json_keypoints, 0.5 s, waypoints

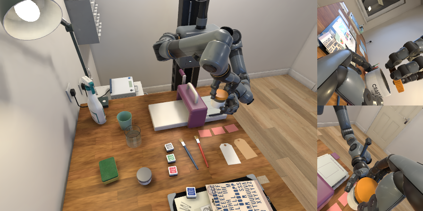R 627 -148 1018, -7 1 -100, -24 97 3, 52, tips 17 11 123, 27 79 125, 6 80 124, -13 42 57. L 629 -145 957, 11 -97 20, -98 -8 15, 33, tips 18 -11 124, 26 -75 125, 6 -45 64, -14 -43 57. Camera 1111 -514 1446, -73 16 -67, 22 98 0
{"right": {"points": [635.4, -149.0, 1137.8, 635.9, -182.8, 1017.2, 618.9, -112.7, 1019.1], "thumb": [16.5, 11.0, 123.5], "index": [26.5, 79.5, 124.8], "middle": [5.6, 79.7, 124.5], "ring": [-13.5, 42.1, 57.1]}, "left": {"points": [615.7, -27.7, 933.5, 603.3, -146.7, 961.5, 655.3, -142.3, 953.4], "thumb": [17.7, -10.8, 123.7], "index": [26.1, -75.5, 124.8], "middle": [5.6, -44.8, 63.7], "ring": [-13.6, -43.0, 56.7]}}

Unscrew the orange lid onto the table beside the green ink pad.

{"right": {"points": [646.3, -215.9, 1151.8, 634.2, -240.0, 1031.4, 643.9, -183.8, 1032.7], "thumb": [17.8, 27.7, 121.7], "index": [25.6, 70.7, 123.9], "middle": [5.6, 72.0, 122.9], "ring": [-13.2, 41.3, 57.6]}, "left": {"points": [615.3, -27.7, 933.7, 610.6, -146.1, 960.5, 647.4, -143.0, 954.8], "thumb": [22.4, -46.7, 115.8], "index": [23.1, -41.5, 112.9], "middle": [5.6, -44.9, 63.7], "ring": [-13.5, -43.1, 56.7]}}
